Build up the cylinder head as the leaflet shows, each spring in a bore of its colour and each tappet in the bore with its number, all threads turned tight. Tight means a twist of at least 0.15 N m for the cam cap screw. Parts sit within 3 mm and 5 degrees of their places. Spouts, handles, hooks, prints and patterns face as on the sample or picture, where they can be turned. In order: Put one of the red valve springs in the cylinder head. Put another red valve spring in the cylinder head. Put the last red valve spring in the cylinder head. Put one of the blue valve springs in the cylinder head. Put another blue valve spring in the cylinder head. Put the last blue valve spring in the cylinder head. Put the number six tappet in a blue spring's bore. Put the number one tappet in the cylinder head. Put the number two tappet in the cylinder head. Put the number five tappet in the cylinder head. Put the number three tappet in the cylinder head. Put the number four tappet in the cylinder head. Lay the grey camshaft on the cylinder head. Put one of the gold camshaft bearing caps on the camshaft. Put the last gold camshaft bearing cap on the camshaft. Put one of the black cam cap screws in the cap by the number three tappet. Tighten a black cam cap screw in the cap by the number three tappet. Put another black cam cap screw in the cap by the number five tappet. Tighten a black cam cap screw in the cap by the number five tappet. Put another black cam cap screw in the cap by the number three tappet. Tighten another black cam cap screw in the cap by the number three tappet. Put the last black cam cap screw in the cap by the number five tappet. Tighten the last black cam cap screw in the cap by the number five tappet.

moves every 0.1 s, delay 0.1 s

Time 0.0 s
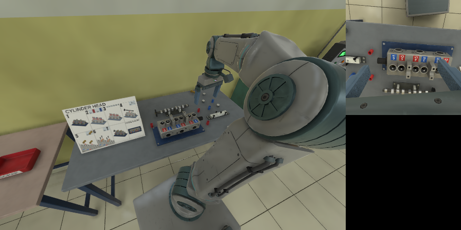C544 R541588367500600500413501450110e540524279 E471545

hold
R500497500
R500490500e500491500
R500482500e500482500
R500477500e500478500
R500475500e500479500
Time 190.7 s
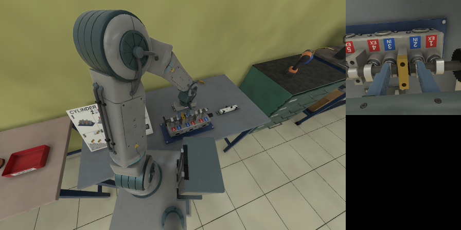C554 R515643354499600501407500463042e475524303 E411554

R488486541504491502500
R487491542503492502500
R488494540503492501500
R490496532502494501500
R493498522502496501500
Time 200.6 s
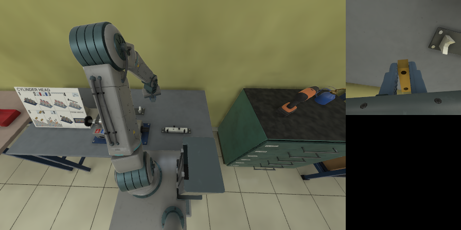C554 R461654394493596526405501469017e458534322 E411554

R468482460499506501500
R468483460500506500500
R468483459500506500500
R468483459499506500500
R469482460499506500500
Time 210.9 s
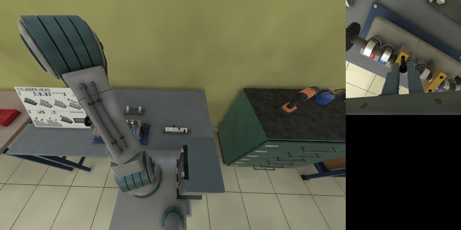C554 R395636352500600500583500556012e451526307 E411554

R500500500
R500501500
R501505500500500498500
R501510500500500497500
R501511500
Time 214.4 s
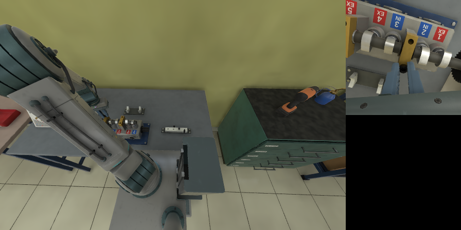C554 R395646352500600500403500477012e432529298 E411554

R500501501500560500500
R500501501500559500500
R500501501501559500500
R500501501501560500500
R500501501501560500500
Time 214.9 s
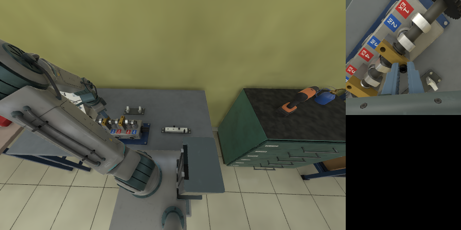C554 R395646352501600500435500576012e426530293 E411554

R500501501501559500500
R500501501501559500500
R500501501501559500500
R500501501501560500500
R500501501501560500500
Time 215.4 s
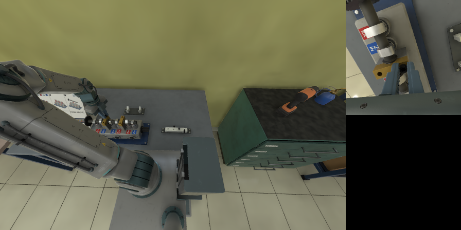C554 R395647352501600500537500593012e417533287 E411554

R500501501501559500500
R500501501501555500500
R500501501501535500500
R500501501501513500500
hold
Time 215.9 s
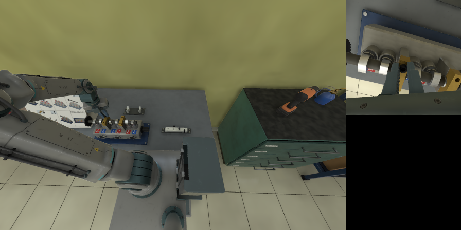C554 R396647352500600500594500533012e408539281 E411554

hold
R500501501500500500510
R500501501500500500509
hold
hold
hold
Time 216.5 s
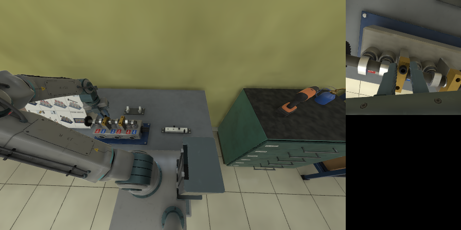C554 R396647353500600500595499532021e408539280 E411554

hold
R500500500500476500500
R500500500500451500500
R501500500500441500500
R500500500500440500500
R499500500500440499500
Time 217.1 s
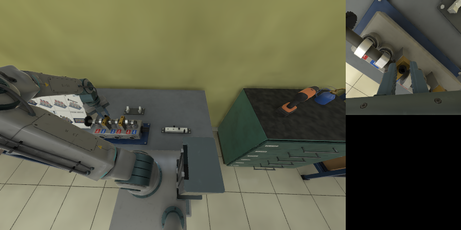C554 R395647352500600501562499578021e413535284 E411554

R500499500500440499500
R500499500499440500500
R500500500499440500500
R500500500500440500500
R500500500500440500500
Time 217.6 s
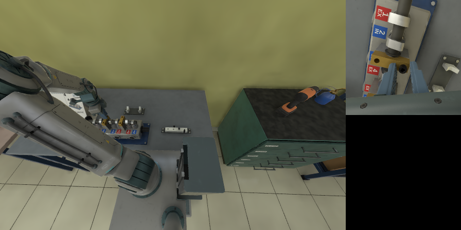C554 R395647353501600500457500590021e422531291 E411554

R501500500499440500500
R500500500499440500500
R500500500500440500500
R500499500500440500500
R500499500500440500500
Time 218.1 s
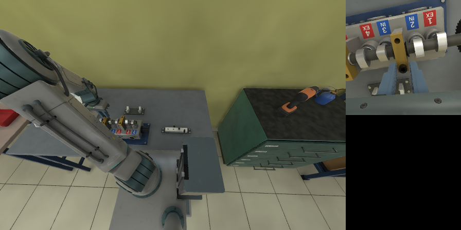C554 R395647352500600500400500501021e430529296 E411554

R500500500500440500500
R500500500500440499500
R500500500500440499500
R500500500500440500500
R501500500500440500500
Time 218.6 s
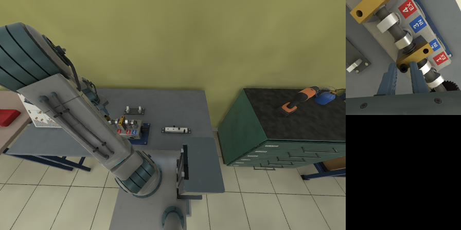C554 R395647353500600501456501410021e435528301 E411554

R501500499500440500500
R500500499499440500500
R500500500499440500500
R500500501500440500500
R500499500500440500500
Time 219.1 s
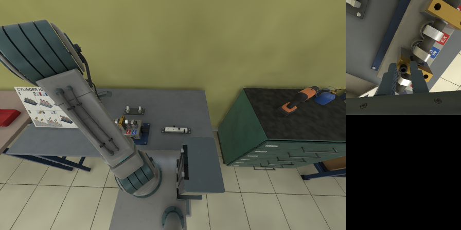C554 R395647352500600500561500421021e441528305 E411554

R500499499500440500500
R500500500500440500500
R500501500500440500500
R500500500500440500500
R500500500500445500500
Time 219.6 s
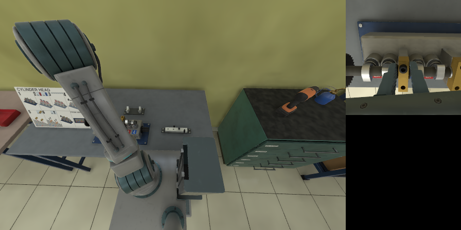C554 R395647352500600500598500520021e446529310 E411554

R500500500500465500500e510502509
R500500500500487500500
hold
hold
R500500500500500500479
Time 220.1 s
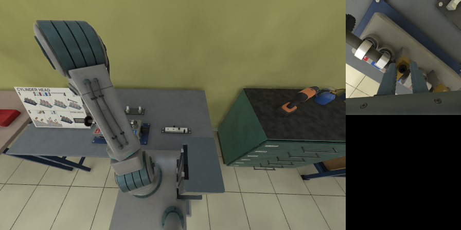C554 R395646353500600501574500567021e449530313 E411554

R500500500
hold
hold
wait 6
R501500501500525500500
R501500501500550500500
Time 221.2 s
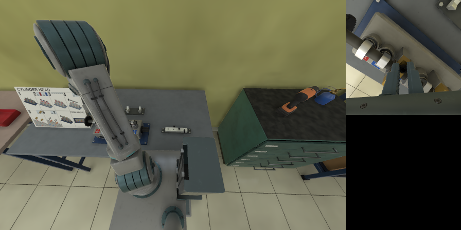C554 R395647352500600500582500557012e449530313 E411554

R501500501500560500500
R501500501500560500500
R500500501501560500500
R500500501501561500500
R500500501500561500500
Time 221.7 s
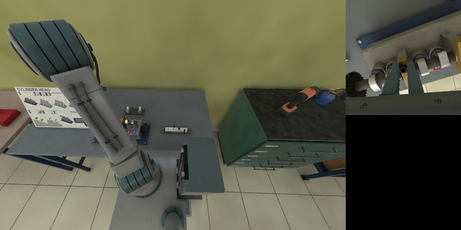C554 R395647353500600500592500461012e444529309 E411554

R500500501500560500500
R500500501501560500500
R500500501501560500500
R500500501500560500500
R500500501500560500500
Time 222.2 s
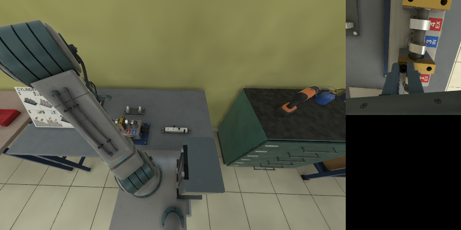C554 R396647352500600500506500400012e439528304 E411554

R500500501501560500500
R500500501501560500500
R500500501501560500500
R500500501500560500500
R500500501500560500500
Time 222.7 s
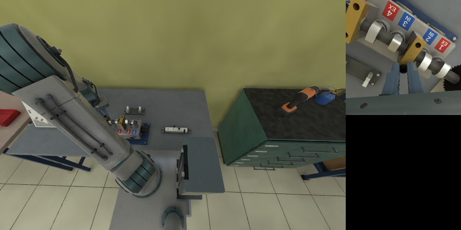C554 R396647352500600500408500461012e432529298 E411554

R500500502501560500500
R500500502501560500500
R501500502501560500500
R501500502501560500500
R501500501501561500500
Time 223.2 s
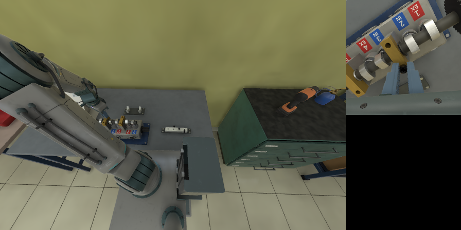C554 R396647352500600500417500556012e427530294 E411554

R501500501501561500500
R501500501500560500500
R501500501500560500500
R501500501501560500500
R501500501501560499500
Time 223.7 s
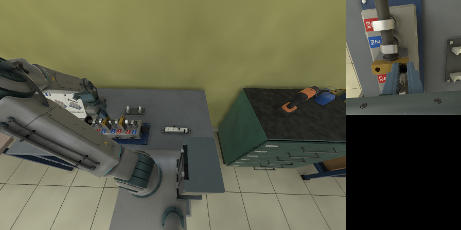C554 R396647352500600500515500599012e420532289 E411554

R501500501500560499500e483509489
R501500501500560500500
R501500501501556500500e474517483
R501500501501535499500
R501500501501513499500
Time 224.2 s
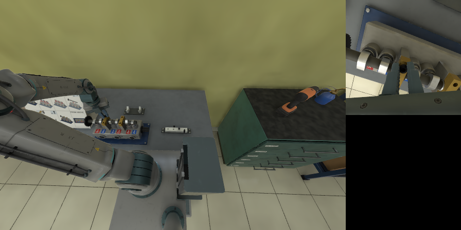C554 R396647352500600500593500537012e409538281 E411554

hold
R501499501500500500500
R501499501500500500510
hold
hold
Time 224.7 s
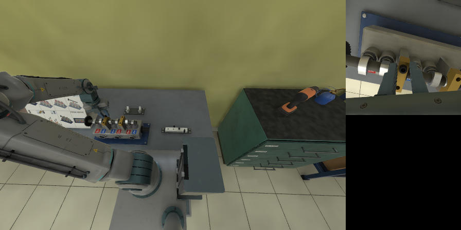C554 R396647353500600500595500531022e407540280 E411554

hold
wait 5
R499501499
hold
hold
hold
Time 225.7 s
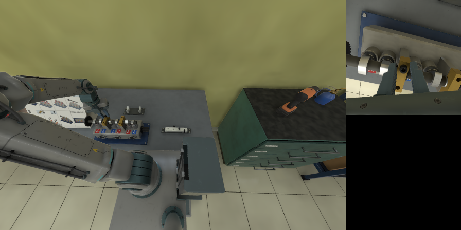C554 R395647352500600500595499532022e407540280 E411554

R501500500500475500500
R500500500500450500500
R500499501500441500500
R500499501500440500500
R500499500500440500500
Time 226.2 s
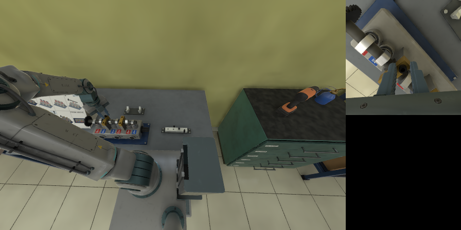C554 R395647352500600501553499585022e412536283 E411554

R501500500500440500500
R500500499500440500500
R499500500500440500500
R500499500499440499500
R500499500500440499500
